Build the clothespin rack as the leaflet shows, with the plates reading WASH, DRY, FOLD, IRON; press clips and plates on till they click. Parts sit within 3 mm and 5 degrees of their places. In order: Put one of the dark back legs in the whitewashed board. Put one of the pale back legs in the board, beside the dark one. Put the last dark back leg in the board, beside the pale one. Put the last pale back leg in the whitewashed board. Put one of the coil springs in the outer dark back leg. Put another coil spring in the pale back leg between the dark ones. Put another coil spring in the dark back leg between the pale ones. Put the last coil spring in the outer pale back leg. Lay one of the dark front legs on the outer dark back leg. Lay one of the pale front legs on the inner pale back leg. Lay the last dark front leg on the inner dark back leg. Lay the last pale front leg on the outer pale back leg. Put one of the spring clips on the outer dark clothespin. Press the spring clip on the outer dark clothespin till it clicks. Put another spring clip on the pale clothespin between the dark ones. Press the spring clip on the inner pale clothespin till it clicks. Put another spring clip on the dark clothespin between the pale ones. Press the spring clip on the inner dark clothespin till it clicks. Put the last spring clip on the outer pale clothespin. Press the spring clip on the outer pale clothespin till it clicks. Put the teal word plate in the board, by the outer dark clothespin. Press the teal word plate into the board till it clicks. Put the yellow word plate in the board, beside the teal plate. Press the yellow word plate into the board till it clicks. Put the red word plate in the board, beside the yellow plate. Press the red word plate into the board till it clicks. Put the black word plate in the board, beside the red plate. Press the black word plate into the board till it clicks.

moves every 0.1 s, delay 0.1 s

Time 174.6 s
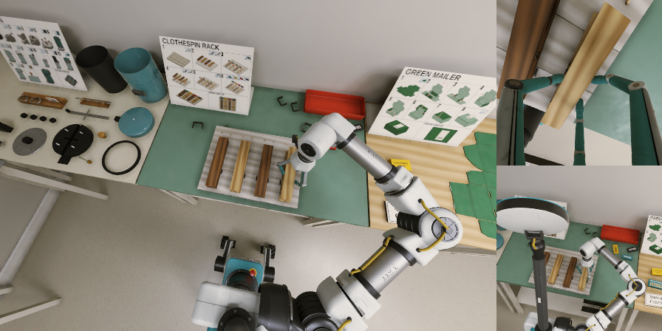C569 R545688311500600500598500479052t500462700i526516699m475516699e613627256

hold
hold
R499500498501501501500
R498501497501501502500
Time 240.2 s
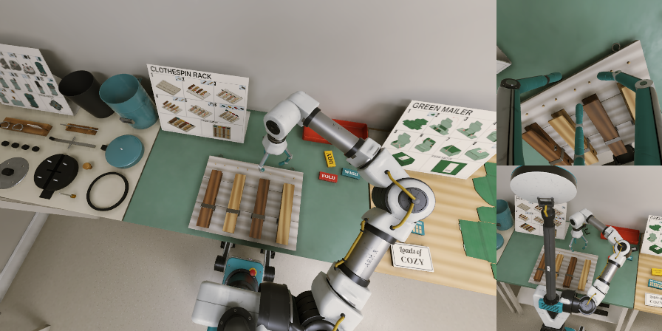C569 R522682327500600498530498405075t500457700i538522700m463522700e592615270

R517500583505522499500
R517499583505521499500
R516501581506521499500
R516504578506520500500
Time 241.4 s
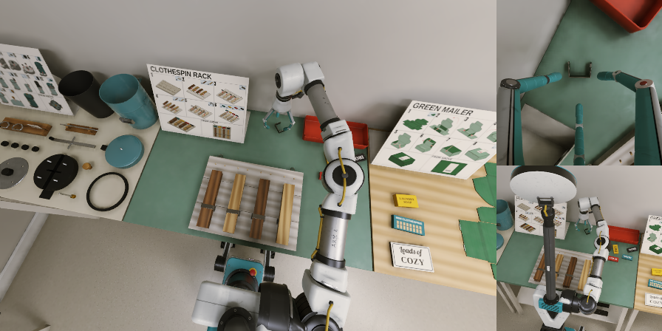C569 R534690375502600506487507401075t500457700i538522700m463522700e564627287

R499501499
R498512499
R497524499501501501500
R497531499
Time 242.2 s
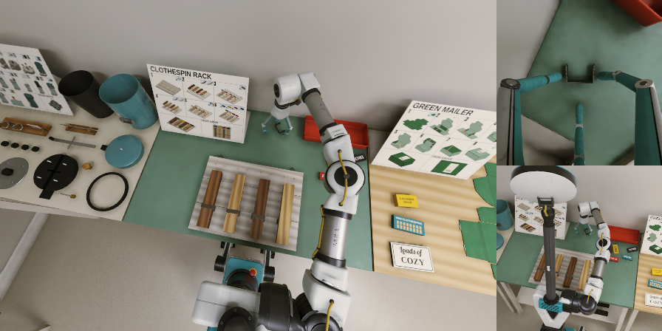C569 R534701376501600507486508401075t500457700i538522700m463522700e567631287

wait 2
Rt500503500i497498500m502499500
Rt500505500i496497500m504497500
Rt500505500i496497500m504497500
Rt500505500i495498500m504497500
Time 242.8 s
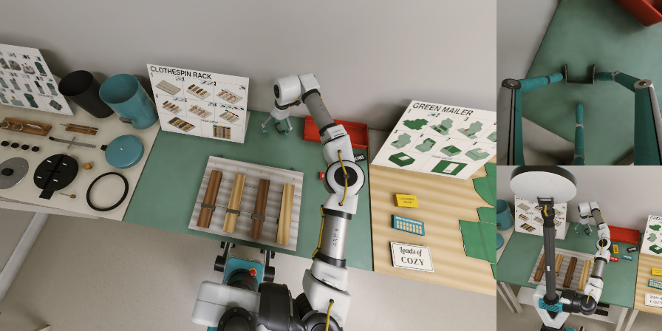C569 R534701376501600508486508401070t500459700i536521700m464521700e567632287

Rt500505500i495498500m505498500
Rt500505500i495498500m505498500
Rt500505500i495497500m505498500
R498499498t500500499i500499500m505497500
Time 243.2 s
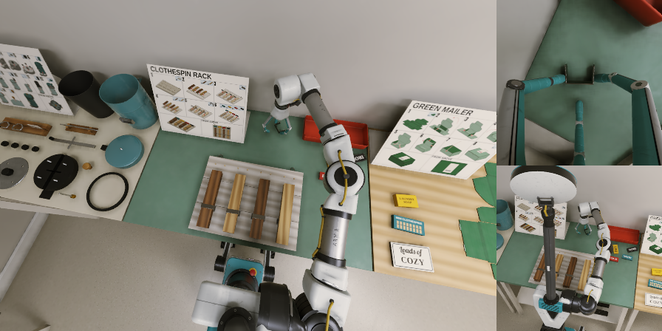C569 R534701376501600507486508401058t500465700i531519700m470518700e567632287

Rt500499500m505497500
Rm505497500
R499499499m505497500
Rm505497500
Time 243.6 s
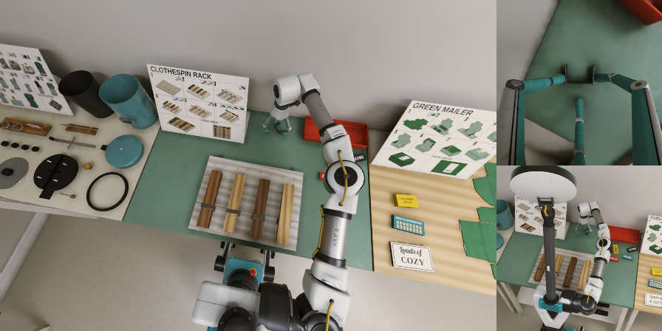C569 R533701376501600507486507401054t500465700i531518700m476514700e568632287

Rm505497500
Rm505497500
Rm505497500
Rm505497500
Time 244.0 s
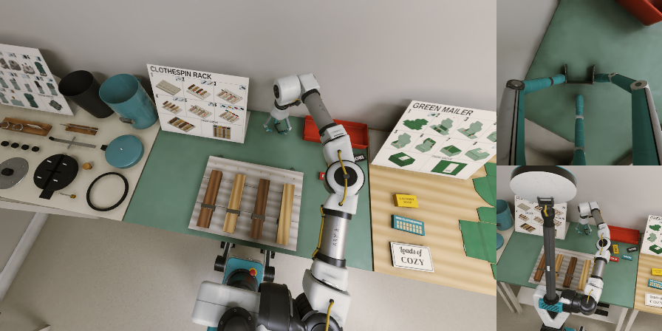C569 R533701376501600507486508401049t500464700i531518700m482510700e567632287

Rm505497500
Rm505497500
Rm505497500
Rm505497500
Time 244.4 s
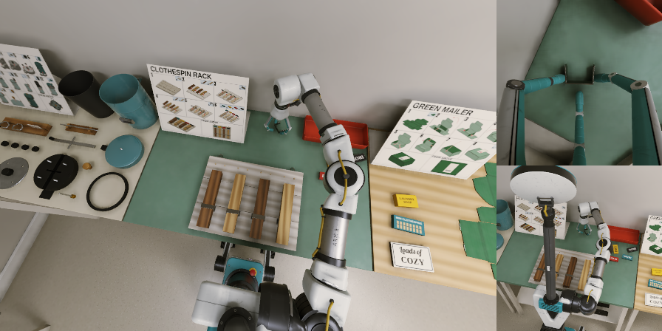C569 R533701376501600507486508401044t500464700i531518700m489507700e567632287

Rm505497500
Rm505497500
Rt500501500i499499500m501499500
Rt500506499i493496499m504497498
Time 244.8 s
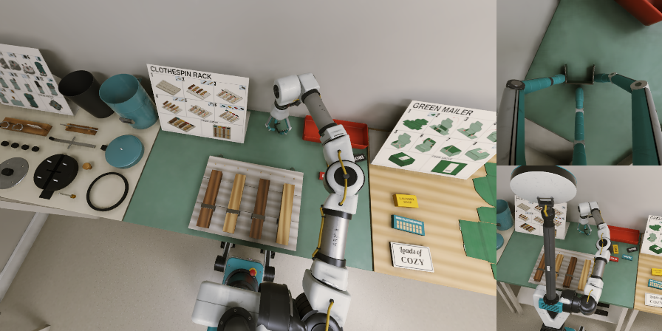C569 R533701376501600507486508401039t500465700i531518700m496503700e567632287

Rt500510498i488493497m509495495
Rt500512497i485491496m512493494
Ri487489496
Rt500512497i487487496m507496497
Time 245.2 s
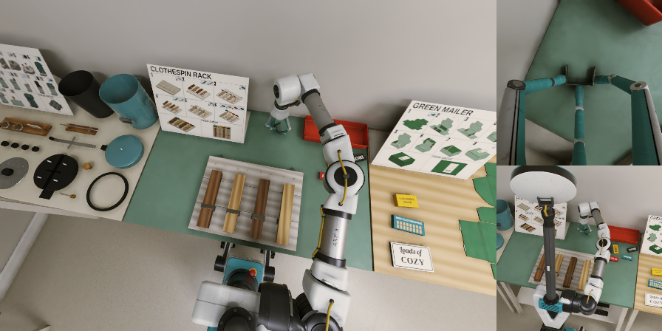C569 R533701376501600507486508401033t500467699i528519699m501499696e567632287

Rt500511498i488486497
hold
hold
Rt500508499i492488498m502499500
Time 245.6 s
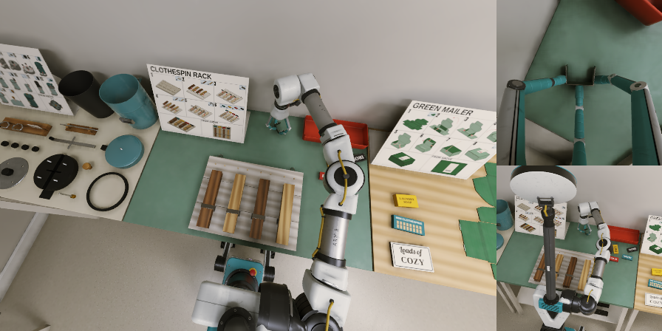C569 R533701376501600507486507401033t500468699i528519699m502499696e567632287

R499496499
R499483499i491488497
R499466498
R499446493499498500500
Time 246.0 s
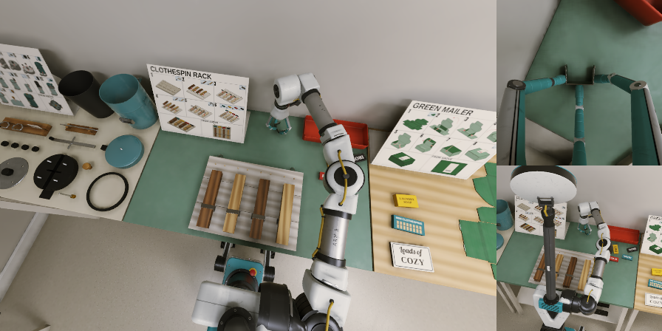C569 R533700376501600507486507401034t500467699i529518700m502499697e567631287

R500435485497496500500
R500442465493491501500
R501457445489486503500e526477485
R502476428485482505500
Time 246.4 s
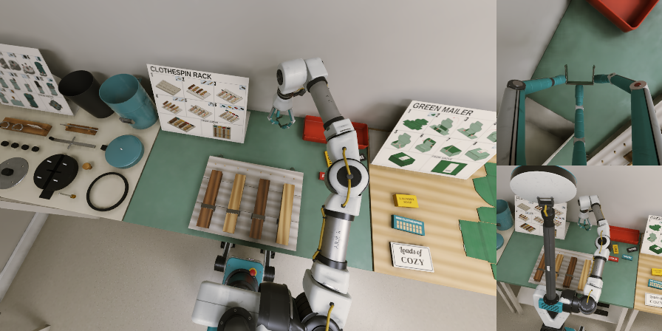C569 R533682372500600505490505401034t500467699i529518700m502499697e566623285

R504489420484480506500t500510498i490487497m504499498
R503496416483479507500t500511498i488486496m505498497
R502498415483479508500t500512498i487485496m507497497
R502499415483479509500i487486496m505498498
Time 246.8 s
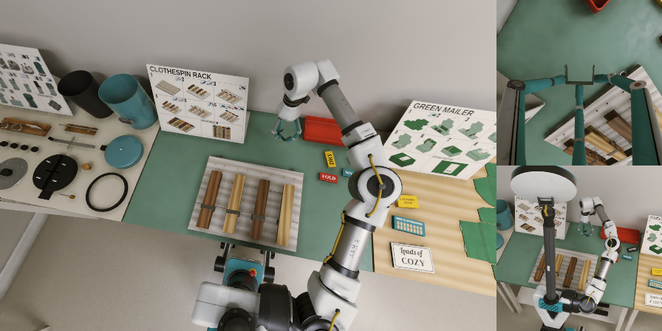C569 R534676347495599489511490401034t500467699i530517700m503499696e581618277

R502500415483479510500e541511479
R502501415483479511500e538507477
R502501415483479512500e537507475
R502501415483480513500e536513476
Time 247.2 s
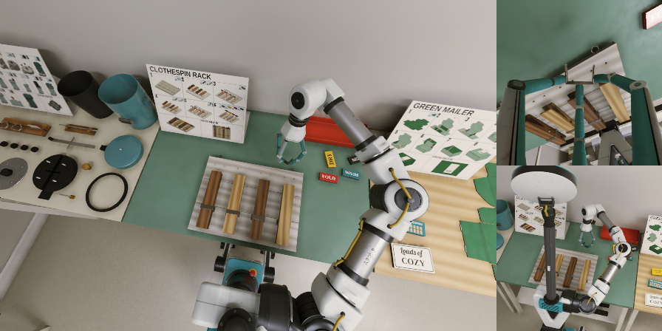C569 R534676315489594468538474411034t500467699i530517700m503499696e598621267

R502501415483480514500e536520476
R502502415484481515500e535524476
R501502415485482516500e534527475
R501502419485484516500e532526474
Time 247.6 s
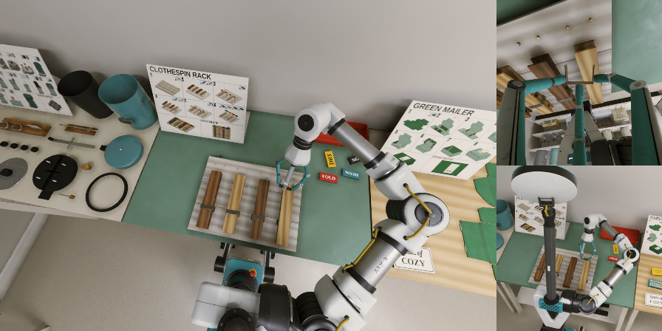C569 R534676290485586452558468425034t500467699i530517700m503499696e607624261

R501504427487485515500
R500509443489489512500m503498499
R499513461492492509500
R499511478
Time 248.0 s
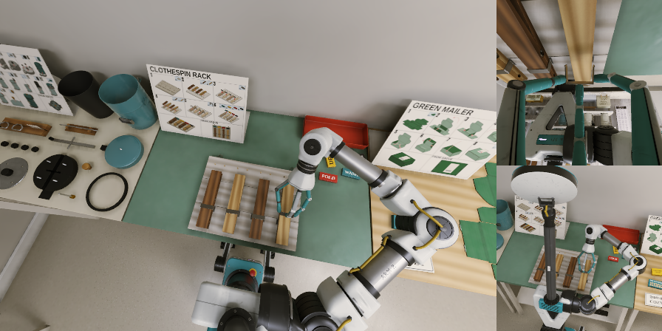C569 R534677266481576438575470441034t500467699i530517700m503499697e616632254

R499507490
R498502496
hold
hold
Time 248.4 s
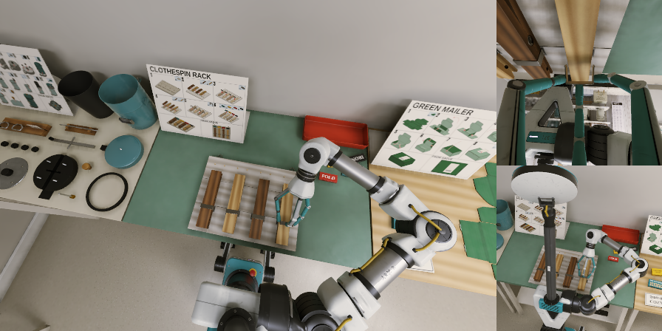C569 R534680260480573434578471445034t500467699i530517700m503499697e618636252

hold
R498500499500501499500t501509498i490488497m500500499
R497501499500501497500t500507498i492490497m499501500
R497505499t500506499i493492498m498502501
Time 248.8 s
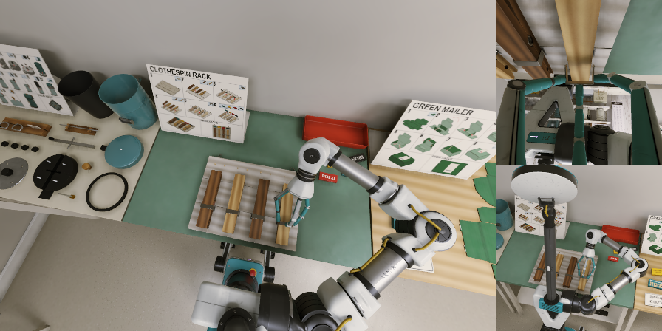C569 R534680260480572434578471444034t500467699i530517700m502499697e618636252

R497508499t500505499i494493498m498502501
R498511499i494494498m499500500
R499512499t500505500i494495499
R499512499t500504500i495495499m499500500
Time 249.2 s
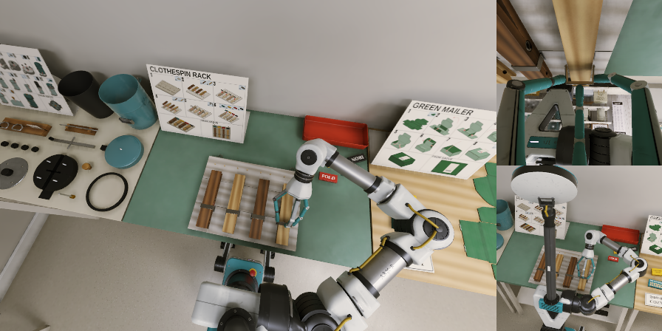C569 R534683260481573434577469444033t500467699i530518699m501500697e617636253

R499512499
R499510499
R499509499i496495499
R499507499m499500501
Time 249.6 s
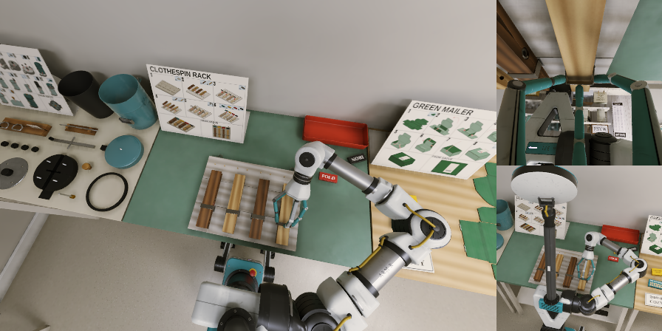C569 R534687260481573434577469444033t500467700i530518700m500500697e618639253

R499505499
R499504499
hold
hold
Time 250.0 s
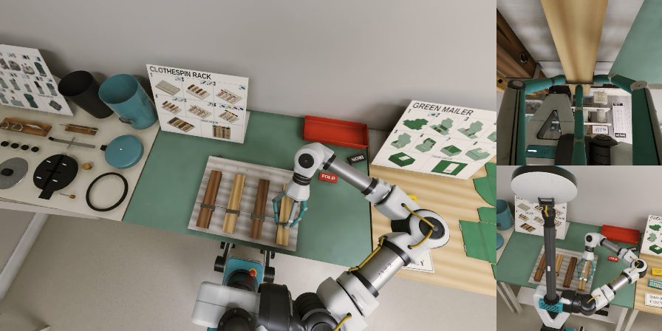C569 R534689260481573434577469444034t500467700i530518699m499500698e618640253

Rt500503499
hold
hold
Rt500502500i498497500
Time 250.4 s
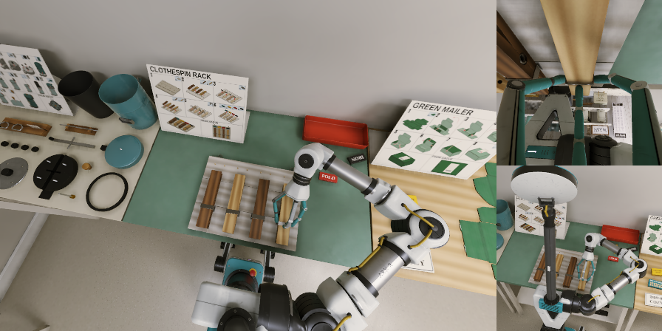C569 R534689260481573434577469444034t500466699i529519699m499500698e618640253

Rt500500501i501500500
Rt500499500m499501500
Rt500498500i502501500m498501500
Rt500498500i502501500m497502500
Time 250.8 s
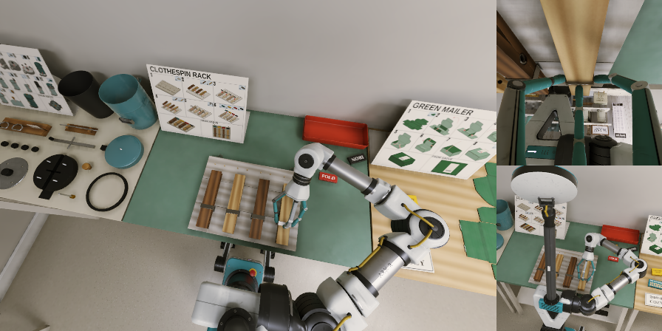C569 R534689260481573434577469444036t500465700i530519699m498501698e618640253

Rt500497500i503501500m497502500
Rt500492500i507503500m488507501
Rt500490500i510504500m480511501
Rt500494500i507503500m478513501
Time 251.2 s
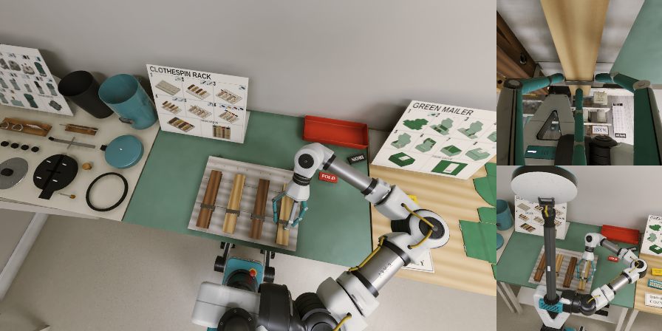C569 R534689260481573434577469444051t500459700i536522699m490506699e618640253

Rt500499500i502500500m480512500
Rt500503500i498499500m487508500
Rt500504500i497498500
Rt500504500i496498500
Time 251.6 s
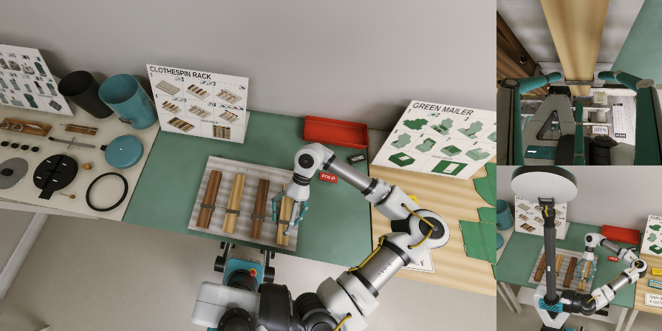C569 R534689260481573434577469444073t500456700i539523700m466520699e618640253

Ri496498500
hold
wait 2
R498491499504500499500
R498482498508500498500e503485493
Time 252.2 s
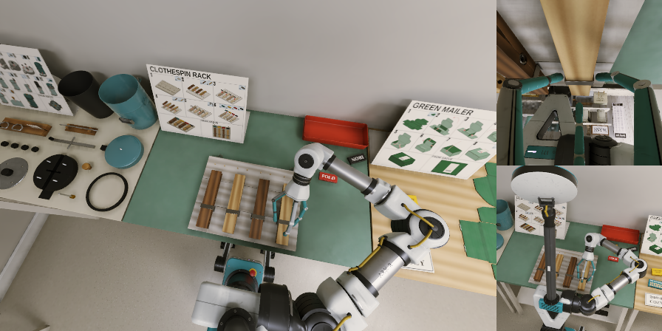C569 R534689260481573434577469444068t500459700i535521700m465520699e618640253

R498477497515500496500e504477489
R497478495520500495500e505473485
R498485496517500495500
R498492497
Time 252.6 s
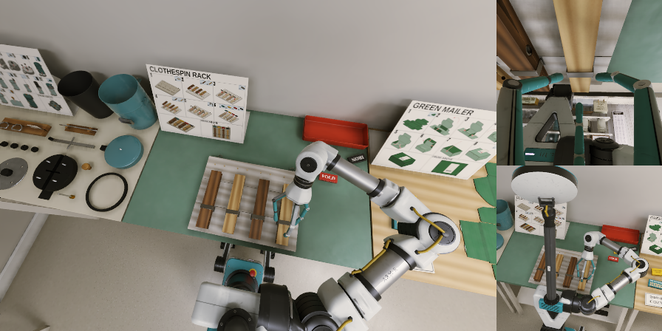C569 R533684260484581444576474440068t500459700i535521700m465520699e619633250

hold
hold
hold
hold
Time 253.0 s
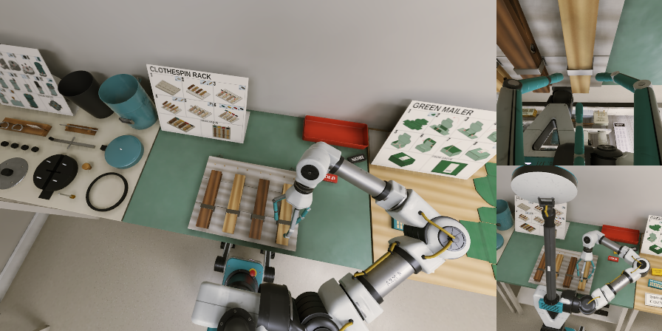C569 R534683260486587452575477438068t500459700i535521700m465520699e619630249

hold
R499500498505499499500t500503500i498498500m502499500
R499500497510499497500t500509500i493495500m507496500
R498500496515499496500t500513500i490494500m510494500
R498501496517499495500t500513500i489494500m510494500
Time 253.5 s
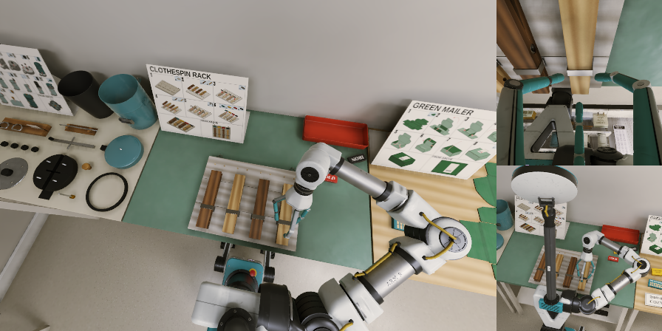C569 R534683260487588455575479438062t500463700i533519700m467519699e619629248

R498502496518500495500t500506500i495498500m509495500
R498502496518499495500t500504500i495497500m504498500
R499502495518499495500t500504499i496497499m503498499
R499503496516499496500t500512496i486492496m511493496
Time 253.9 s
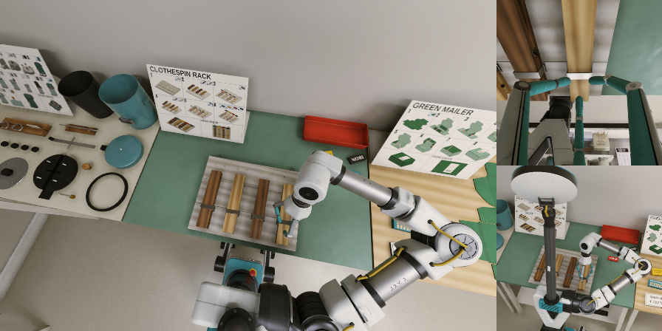C569 R534684260493596473575487435038t500475700i523513700m479512699e620625246

R499504497512500497500t500499500i499500500m501500500
R499506498508500498500t500496501
R498508498e502498495
R498509499502500499500m498501501e502501497
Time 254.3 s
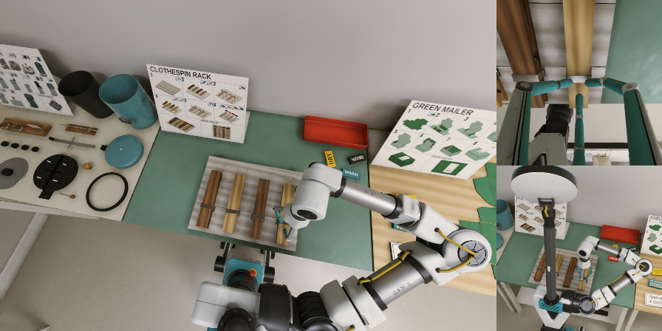C569 R534686260497599488575494434030t500478699i518511699m482511699e620623244

R499509498
R499511499i501500501
R499512499t500499501
R499513499t500499501i501499501m502499500
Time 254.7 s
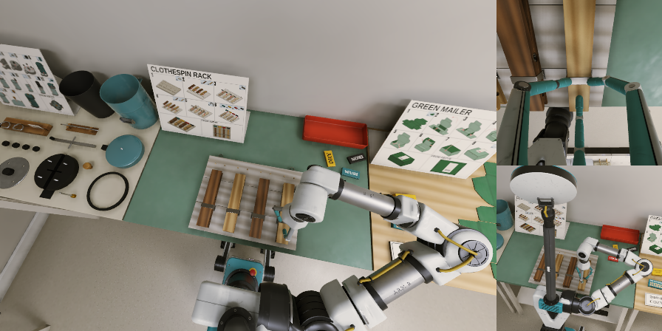C569 R534688262498600491575496434033t500478698i519512698m480512700e621623244

Rt500505499i493495499m509494497
R500513498t500511497i486490496m516490494
Rt500514496i481487494m519489492
Rt500513497i481486495m513493495
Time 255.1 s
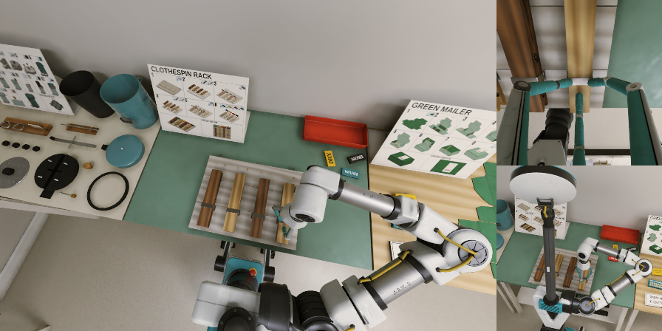C569 R534689262498600492575496434024t500480697i519514697m489506697e621623245

Rt500508500i493495499m502499500
Rt500489506i514509506m483512507
Rt500487507
Rt500486507i515510505
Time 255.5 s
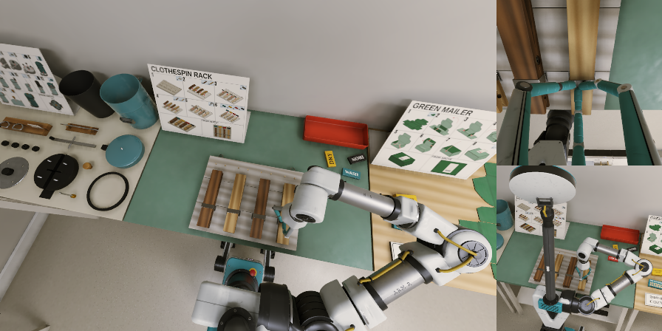C569 R534689262497600492575497434013t500484696i508504695m488507698e622624243

Rt500486506i514509504
R499500500500500500500t500486506i514509504
Ri514509504
Rt500487505i512508504
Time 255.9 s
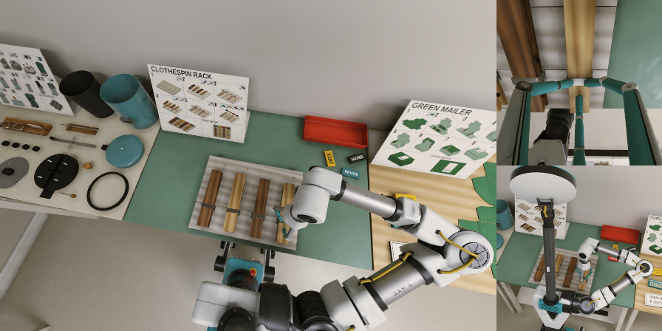C569 R534688262496600492575498433029t500481699i518510698m480512700e622623243

Rt500486503i509507503
hold
R498503501t500489502i506504503m501499500
R503496503499502499500t500485501i511506502m496502500
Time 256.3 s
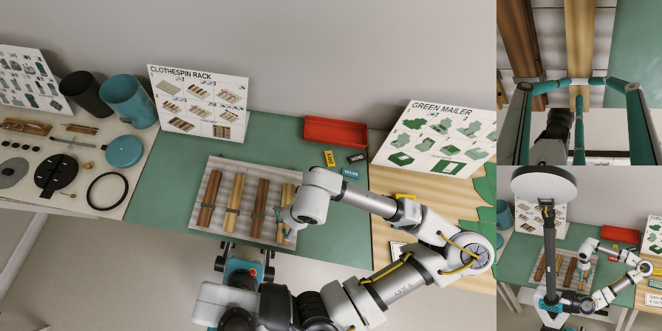C569 R534688262496600493575498434035t500477701i521513700m480512700e621623243

R510486508499504499500t500478500i517509501m491505500
R525482517499510499500t500484498i523512500m487508500
R542484527500517498500t500497498i509504499m489506500
R556491537501523498500t500505499i498498499e522515464
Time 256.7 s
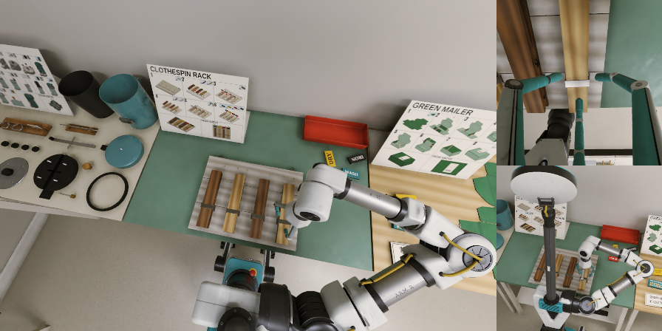C569 R537685264497600492572497431068t500455701i538522701m472516700e622623241

R564496543501526497500i493496499e521516463
R567498545501527497500i495497499e517513467
R568499545501528497500
R569499545501528497500
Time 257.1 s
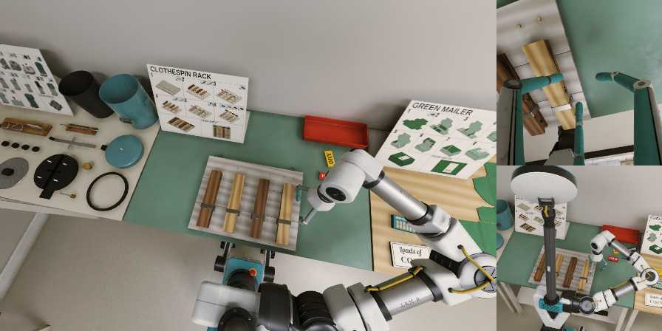C569 R559683279496600494547496412067t500460700i535520699m466519700e629628228

R569499545502528497500
R569499545502528496500
R568499546502528496500
R568499546502528497500e499500504
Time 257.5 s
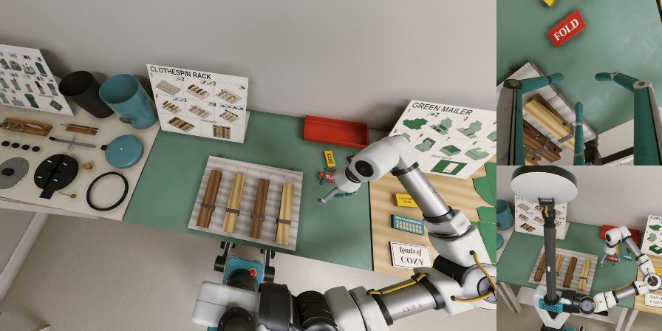C569 R579683292497600495521496402067t500460700i535520699m466519700e631631225

R568500546502528497500
R566502544502527497500
R563506542502525497500
R548515533502520498500
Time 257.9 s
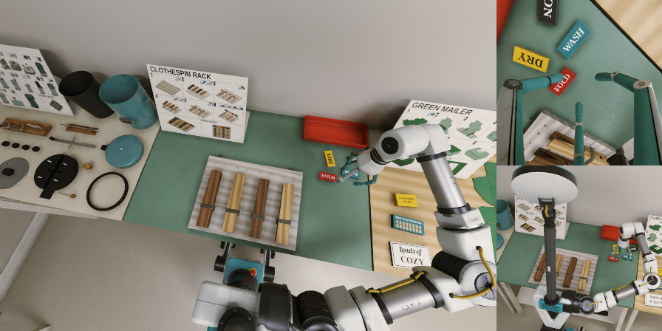C569 R601683307498600497490497401067t500460700i535520699m466519700e630631226

R530525522
R513525510502506498500
hold
R499506501501501499500
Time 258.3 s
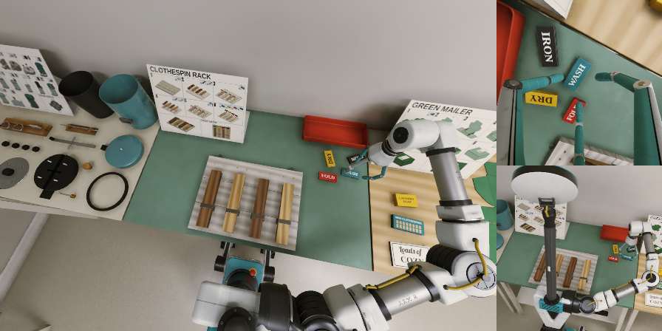C569 R614690315499600498473498404067t500460700i535520699m466519700e629633229

hold
hold
hold
R499498499
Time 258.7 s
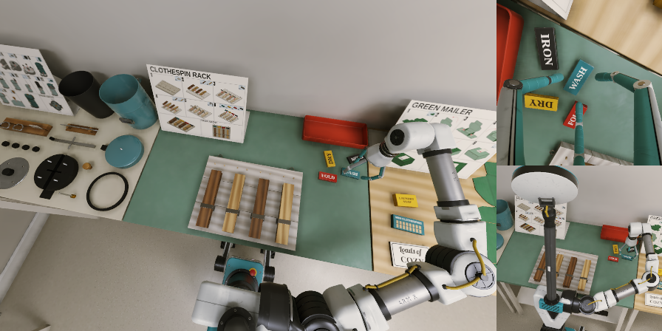C569 R615692316499600499472499404067t500460700i535520699m466519700e630633229

hold
R499497499
R498497499
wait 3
R500511497501500500500
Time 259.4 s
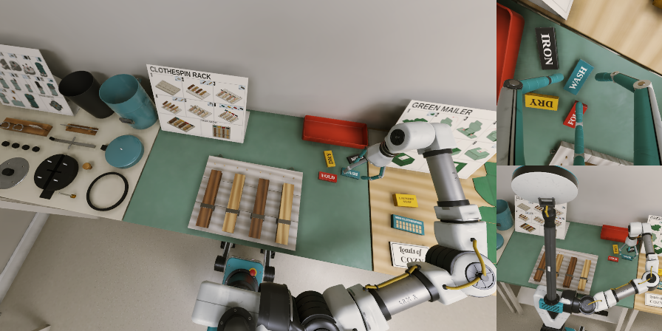C569 R614691316499600499472499404067t500460700i535520699m466519700e630633229

R501522496502501499500
R501529496
R500527497e503507495
R499518498e501504499
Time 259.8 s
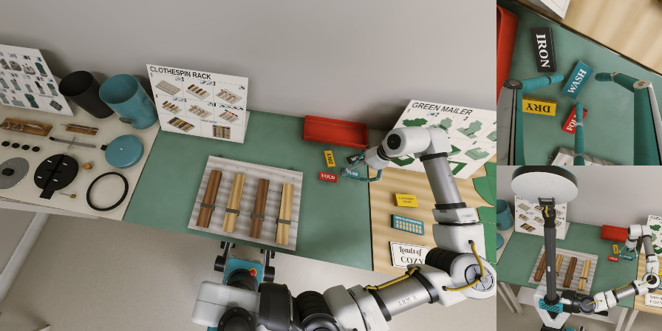C569 R615697315500600500471500404067t500460700i535520699m466519700e631635227

hold
hold
hold
hold
